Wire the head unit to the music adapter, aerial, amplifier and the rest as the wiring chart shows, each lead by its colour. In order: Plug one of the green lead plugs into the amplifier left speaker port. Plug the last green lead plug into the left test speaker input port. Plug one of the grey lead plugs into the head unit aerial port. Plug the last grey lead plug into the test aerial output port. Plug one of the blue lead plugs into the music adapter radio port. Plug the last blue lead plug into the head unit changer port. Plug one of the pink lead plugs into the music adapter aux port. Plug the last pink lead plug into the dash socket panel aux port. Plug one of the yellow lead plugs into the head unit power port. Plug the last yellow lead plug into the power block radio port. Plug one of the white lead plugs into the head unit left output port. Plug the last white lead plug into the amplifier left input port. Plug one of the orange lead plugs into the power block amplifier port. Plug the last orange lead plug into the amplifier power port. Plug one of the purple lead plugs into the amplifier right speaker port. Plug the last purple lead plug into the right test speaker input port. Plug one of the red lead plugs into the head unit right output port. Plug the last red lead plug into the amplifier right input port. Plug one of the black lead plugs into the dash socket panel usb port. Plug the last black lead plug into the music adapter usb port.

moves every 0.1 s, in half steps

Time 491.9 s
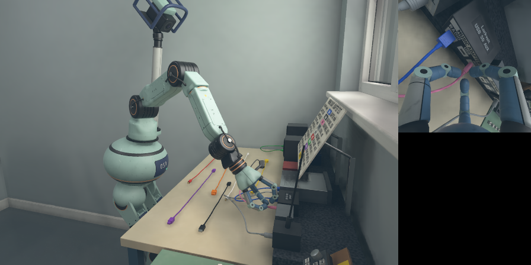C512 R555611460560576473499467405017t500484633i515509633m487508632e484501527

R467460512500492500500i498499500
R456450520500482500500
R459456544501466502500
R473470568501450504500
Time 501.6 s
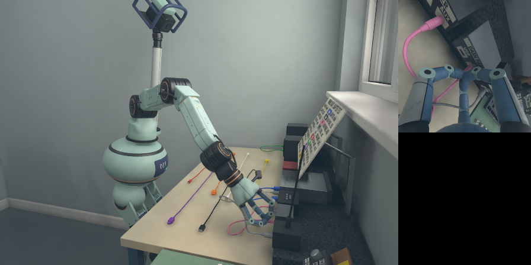C512 R549612438561576478506467406001t500489633i503502630m490504633e477517516

hold
hold
hold
hold
R513502498
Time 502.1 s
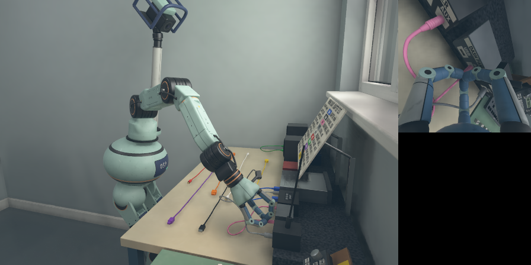C512 R549612438561576478506467406001t500489633i503502630m490504633e477517516

R517502496m512495492
R511502498t500506496i498499498m509497494
R503502501t500500498i505503501m502501497
R501502502t500496500i510505503m498503500
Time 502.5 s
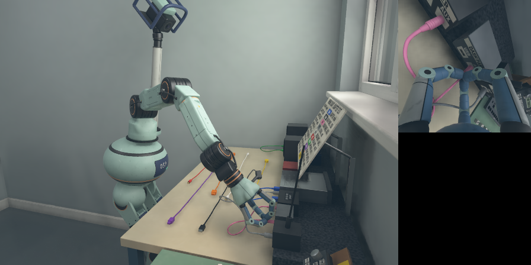C512 R549612438561576478506467406002t500489632i504503629m490505632e477517516

R501502502t500495500i511506503m497503500
R497500502i511505505m496503501
R495494503i510505504m498501500
R491484504501502502500i509504504
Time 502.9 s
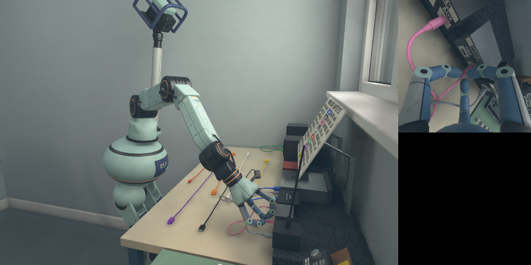C512 R548612438561576478506467406015t500485633i514508632m486508633e477516516

R484476506504504502500i507504503
R469462511508508497500i500500501
R457456519511512491500i497499499
R464458533516518480500i496498498
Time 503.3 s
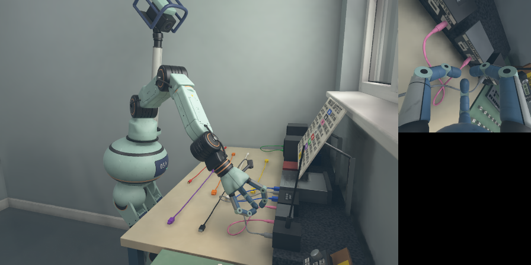C512 R541603441563574477497473404017t500484633i516509634m486508632e473505518

R480472547519524471500
R495484554518526469500
R505494559516526473500
R511498560512526475500
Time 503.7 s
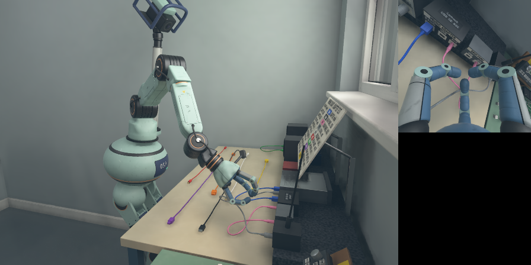C512 R540600454573562472473489404015t500484633i514508632m486508632e472495522

R512500557509528477500
R513500556505530482500
R511500553501530487500
R512502554499530491500
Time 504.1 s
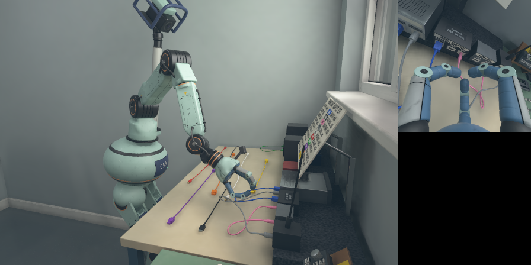C512 R542599464573555460454496411015t500484633i514508632m486508632e477490529

R514500553497530495500
R514500551494528499500
R513500549492528503500
R513502552492528506500
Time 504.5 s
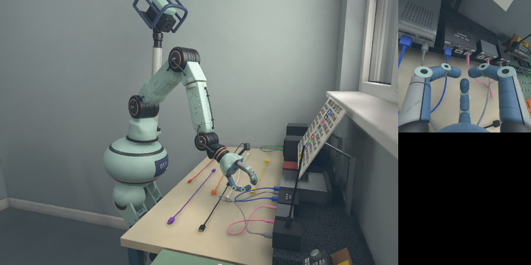C512 R545599476561552441434492425015t500484633i514508632m486508632e485487539

R513502552490530507500
R514500551489528509500
R514500551491528511500
R514500551492530513500
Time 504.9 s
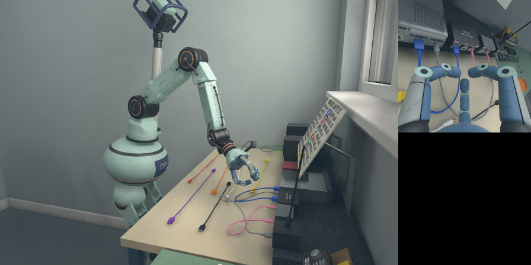C512 R547599487544551426421481441015t500484633i514508632m486508632e494486551

R514500551493530512500
R515500552496532512500
R515500552501534512500
R517502554504536509500
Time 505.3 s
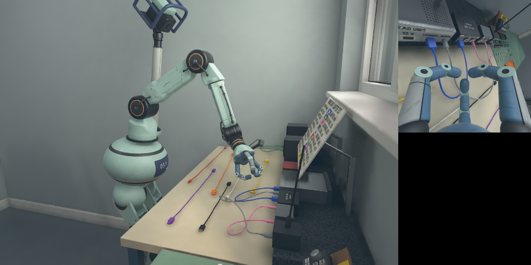C512 R549599497523552418413474459015t500484633i514508632m486508632e501488563

R515504552508536509500
R515508552514538507500
R515510552519540504500
R515514552528540503500
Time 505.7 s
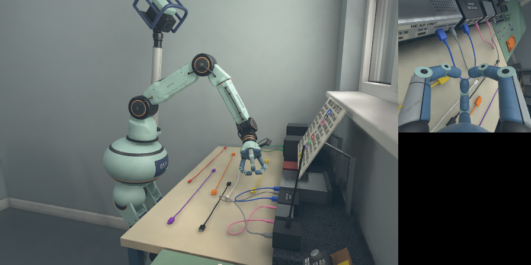C512 R551602510494562422405472485015t500484633i514508632m486508632e506491571

R514520553534540501500
R514528551540540500500
R513534544539534498500
R510538537527520501500
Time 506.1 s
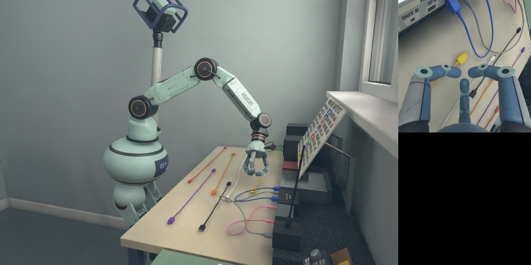C512 R554608522476581446404473502015t500484633i514508632m486508632e509496572

R506534527512504504500
R503522515
R502506503502500499500
hold
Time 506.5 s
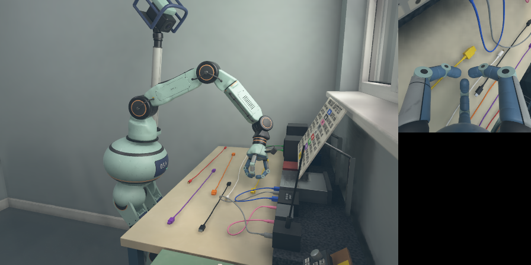C512 R555612525475582448404471501015t500484633i514508632m486508632e511500572

R499500498
R498502497
R498512482
R495522467500502500500
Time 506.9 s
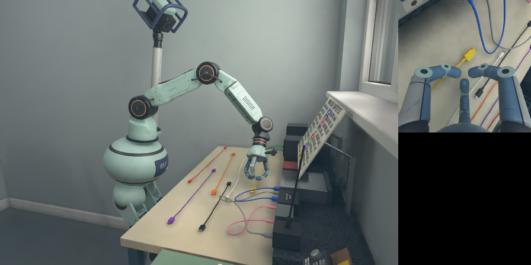C512 R554613524475582449404472502015t500484633i514508632m486508632e511501571

R492526459500504500500
R493526461
R495524474
R497522488
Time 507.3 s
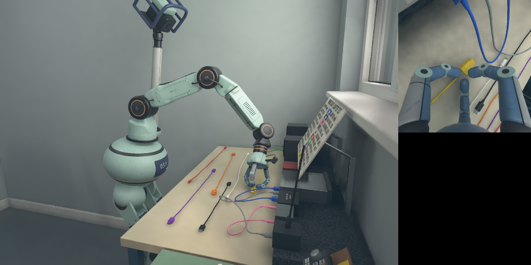C512 R553620516474582449404471503015t500484633i514508632m486508632e512506566

R498516494
R499512498t500505500i496498500m504498500
R500508500
R500506500t500505500i496498500m504497500
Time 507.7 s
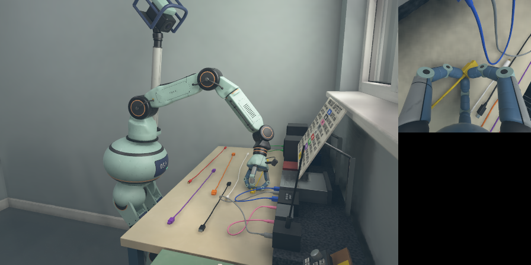C512 R553621515474582449404472503012t500487633i512507633m488508633e512507566

Rt500501498i498498498m502497498
R497508499t500502497i495497496m504496496
hold
R499508498i496498498
Rt500503498i496498499
hold
R499504498
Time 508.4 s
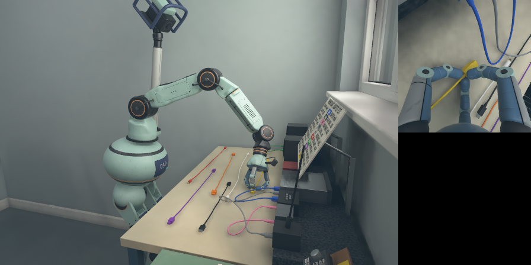C512 R553622515474582449404472503009t500487632i511507631m490507631e512507566

R499492498
R499476498500498500500
R500466500499486498500t500502499i497498499m503498498
R500466500497470499500t500503499m504498498
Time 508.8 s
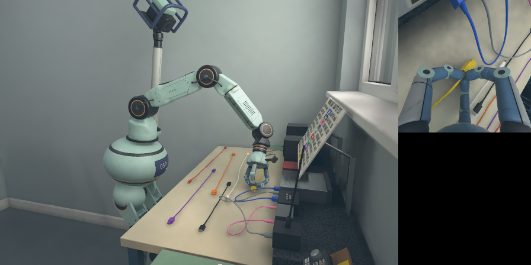C512 R553618515475582449404472501004t500489631i508505630m491505631e511503566

R502472499496456501500t500502500i500499500m502499499
R502482499496448501500i499500500m502498499
R501486497496444498500i500500501
R501488497496442498500t500502499i499499500m503497498
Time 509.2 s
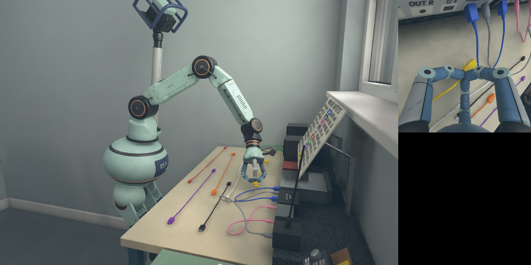C512 R554613514495581441409472469003t500490631i507504630m491506631e506493568

R502490496496444498500t500503498i498499499m505497497
R504492495498448497500t500504498i497498498m506496497
R504494495499452498500t500505498i496498498m506496496
R503496493499456498500t500506497i495498497m507495495
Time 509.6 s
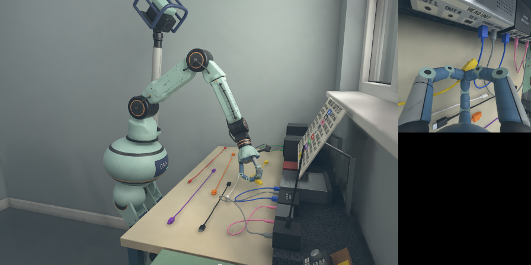C512 R555611513523579443431472433001t500490632i506503630m492506632e500486565

R506498494499462498500t500506496i495497497m508494494
R506496494499464498500t500506496
R506496494498466497500t500504498i497498499m506495496
R504498495498468497500
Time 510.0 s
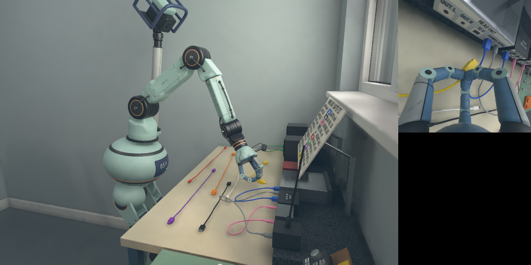C512 R557610513539578451452472417001t500491632i506503630m492506632e497484561

R506500494501468497500t500505497i497498498
R506500494501470497500
R504500495499470498500
R507500496499470498500
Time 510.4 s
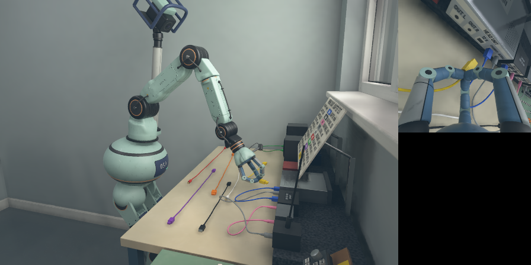C512 R558610512549577460469473409001t500491632i506503630m492506632e494484557

R506500494501470497500
R506500494501470497500
R510500493499470498500
R513500491499472498500
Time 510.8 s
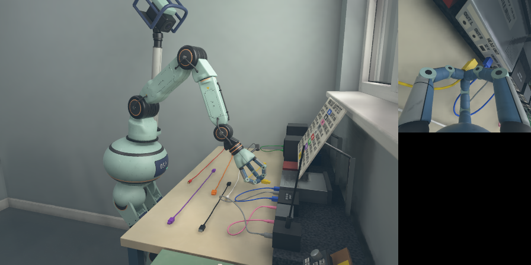C512 R560610511558576472489473404001t500491632i506503630m492506632e492485552

R521500488502482499500
R526502485
R519502490500498500500
R508500497
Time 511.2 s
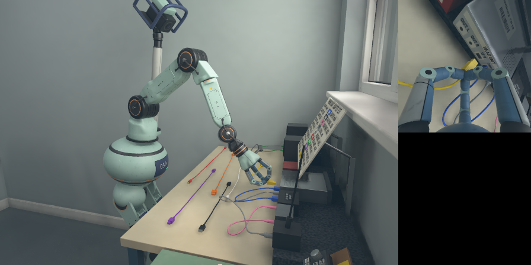C512 R565611508561576479499473404001t500491632i506503630m492506632e493487549

hold
hold
hold
R504500499
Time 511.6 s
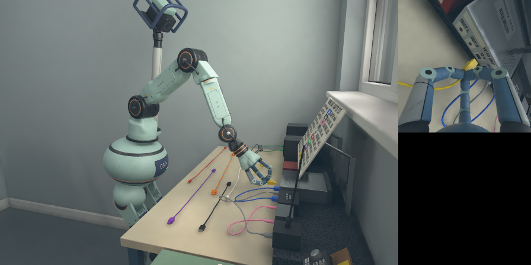C512 R565610508561576478499473404001t500491632i506503630m492506632e493487549

R511500498
R512500497502502499500
R511500498
R511500498
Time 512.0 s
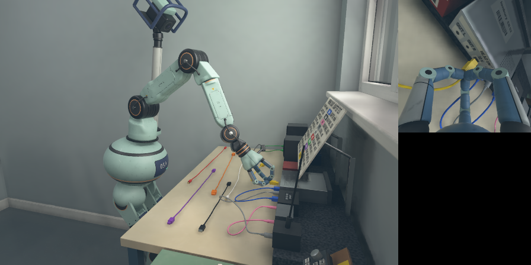C512 R567610508561576478498474403001t500491632i506503630m492506632e494488549

R509500496501502502500
R506504494
R504506495500500500500
R502506496
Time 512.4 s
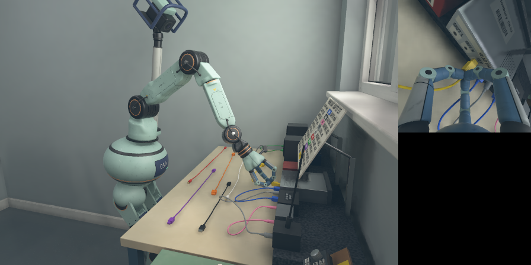C512 R569611507561577478498474403001t500491632i506503630m492506632e494490549

R501506494
R501506494
R502504496
R502504496
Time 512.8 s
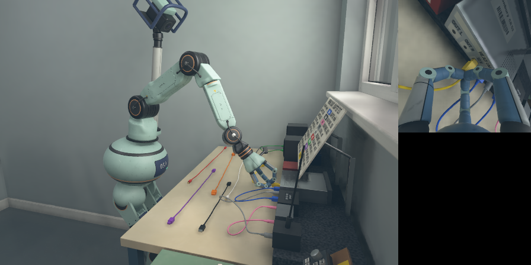C512 R569612506561576478498474403001t500491632i505503630m492506632e495491548

R505504497
R508502497
R512500497t500506496i495498497m508495494
R514498496t500507496i495497497m509494494
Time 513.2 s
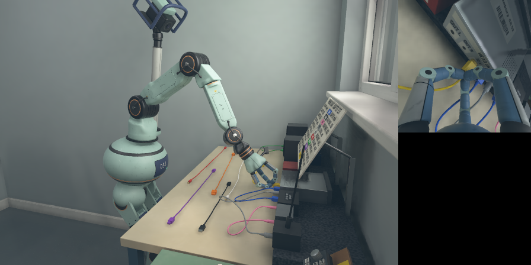C512 R570613505561576478498474403001t500491632i505503630m492506632e495492548

R515496497i494497496m509494493
R518498495
R520500494t500507495
R522502493
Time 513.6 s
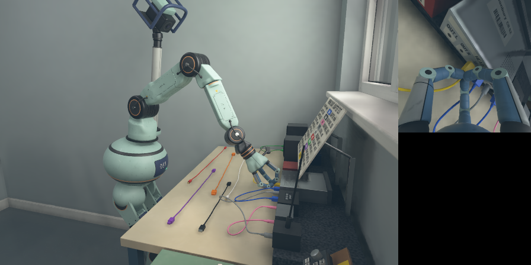C512 R572612505561577478498474403001t500490632i505503630m491505632e496492548

R520502494
R523502492
R526502492
R503502501500500500500
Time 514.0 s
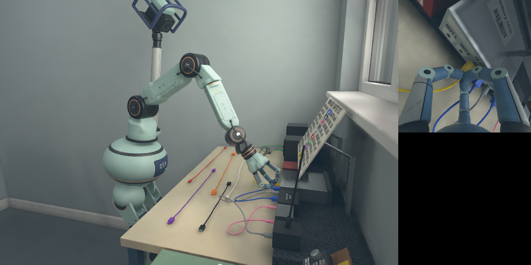C512 R572612505560577478498474403001t500489632i505502629m491504632e496493548

hold
hold
R506500498
hold
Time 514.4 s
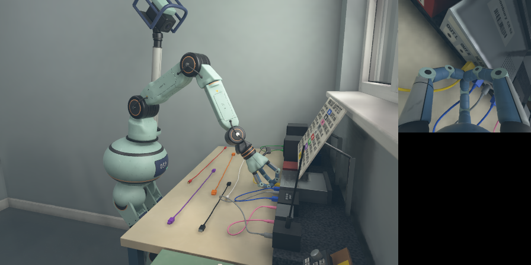C512 R572612505560577478498474403001t500490632i505503629m491505632e496492548

hold
R512500497499500498500
R517500493i495497497
R512500497t500505497i498499499m506497495
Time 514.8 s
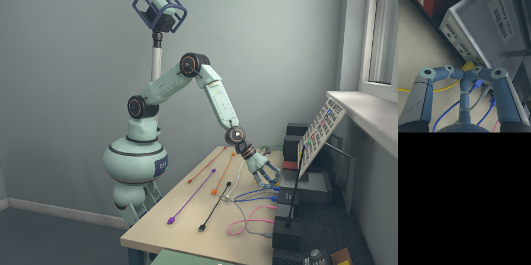C512 R572612505560577478498474403001t500490632i505502629m491505632e496492548

R504500499t500499499i504503501m500500498
R500500500t500495500i508505503m496503500
Rt500494501i509505504m495503501
R497498502i508505504
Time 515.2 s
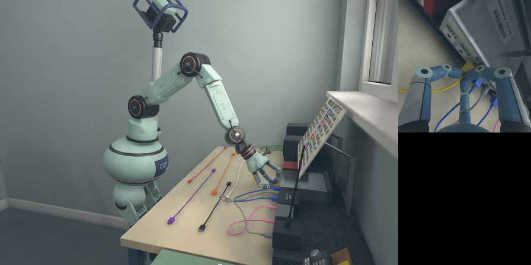C512 R572612505561576478498474403010t500485632i509505630m488507632e496492548

R495496503i508505504m496502501
R489488505i505503502m497502501
R482478505i502501501
R471462510500496500500t500501500i499499500
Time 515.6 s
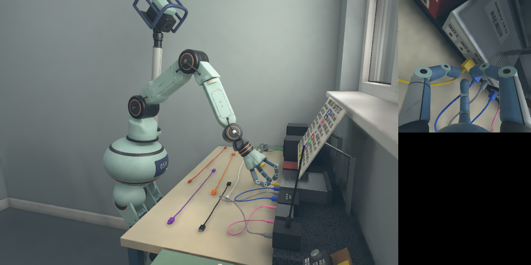C512 R569609506561576478498474403018t500484633i515509633m485509633e494489549

R462454518501490502500m501500500
R468456543501476502500i498499499m501499500
R482466567499462503500
R500480587498450504500m501499500
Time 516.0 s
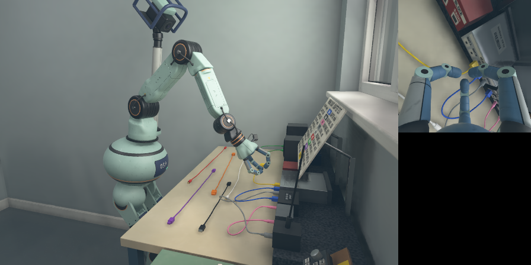C512 R563600517563577491519473406015t500485633i514508633m486508633e487479552

R515492598498444504500
R521498601498442504500
R524500597498442504500
R524502597498442504500
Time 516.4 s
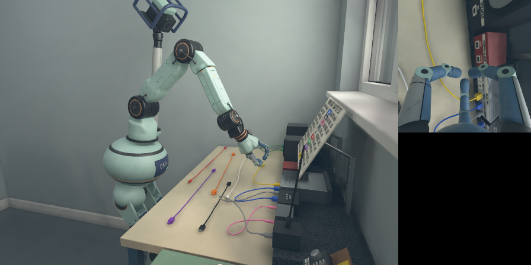C512 R567599540560579516557472423015t500485633i513508633m487508633e489478557

R524502597498442504500
R526504600497442502500
R525508599497444502500
R523518593497446502500
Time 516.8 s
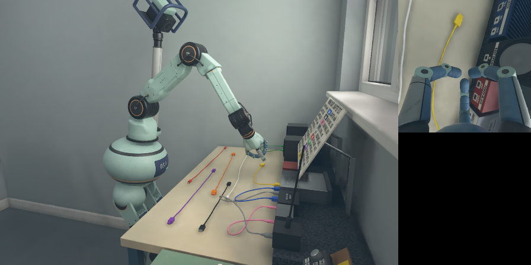C512 R572600562546581536585471455015t500485633i513508633m487508633e494480562

R521528587498452501500
R519536572498462501500
R515540555498470501500
R510538541500484500500
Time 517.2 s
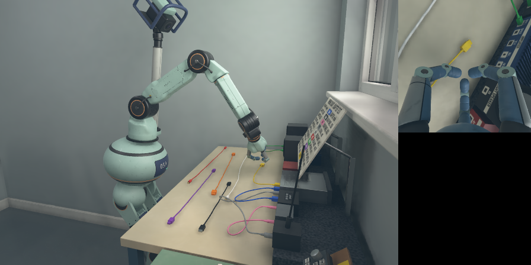C512 R575608577534582546594472480015t500485633i513508633m487508633e502488566

R505534530
R504520517
hold
hold
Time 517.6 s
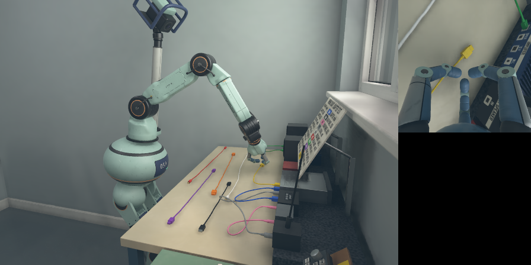C512 R576612580534582546594472480015t500485633i513508633m487508633e505491567

R499500498
R499500498500498500500
R500500500
R501506509
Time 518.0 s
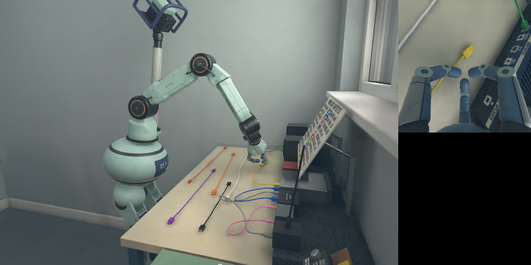C512 R576612580534582547594472481015t500485633i513508633m487508633e505491567

R504518524499498498500
R506526534499496498500
R507526539500494500500
R505524530500496500500
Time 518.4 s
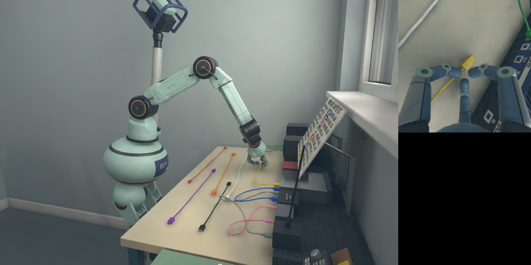C512 R577617587533582547594471484015t500485633i513508633m487508633e507495570

R504524517
R506520508
R504514502
R500510500t500505500i496497500m505497500
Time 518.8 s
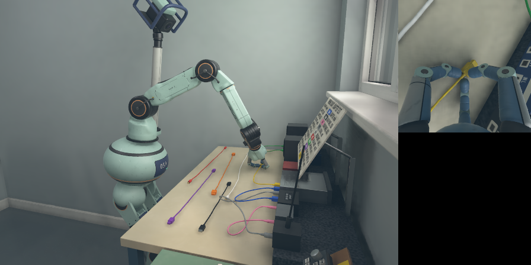C512 R577621589533582548594471484014t500485633i513508633m487508633e510498571

R499506498
R500506500t500505500i496497500m505497500
Rt500501499i498499499m502499498
R500508500t500504497i493496496m506497495
